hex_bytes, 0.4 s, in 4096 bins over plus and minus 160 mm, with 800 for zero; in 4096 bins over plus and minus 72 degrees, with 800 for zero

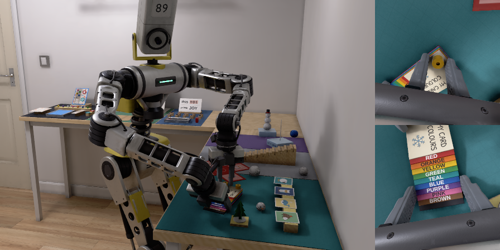R 90 496 995, 32 75 59, 88 0 -48, 70. L 129 473 1113, 0 100 0, 99 0 16, 27. Base. Camera 512, 0 24 97, 100 0 0

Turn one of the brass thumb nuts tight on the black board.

800800800800800800702800800800800804247C14800800800
